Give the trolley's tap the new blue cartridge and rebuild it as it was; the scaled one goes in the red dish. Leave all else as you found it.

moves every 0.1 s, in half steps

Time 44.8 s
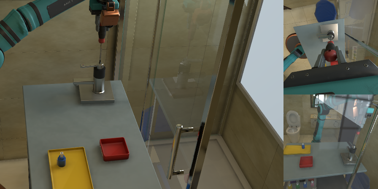C535 R483723682500600500591500541031

R500500500500358500500
R500500500500358500500
R497500500500356500500
R497500499500356500500
R496500501500356500500
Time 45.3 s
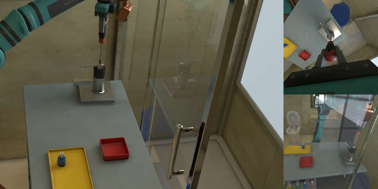C535 R483723683500600500513500599031

R496500501500358500500
R496500500500358502500
R496500499499358502500
R496500498499356502500
R494500498499356502500
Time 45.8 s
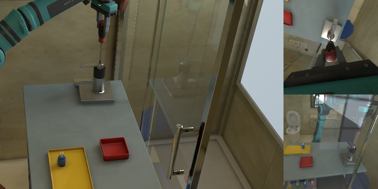C535 R483723683500600500423500564031

R495500497498356501500
R494500497498358501500
R495500497498358501500
R496500496498358502500
R496500496498358502500
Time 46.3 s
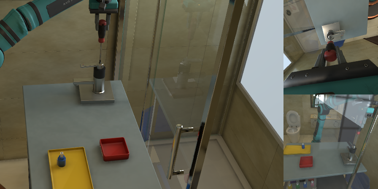C535 R482723683501600500405501469031

R496500494499358502500
R495500493500356500500
R495500493500356500500
R496500495497358500500
R498500496497386499500
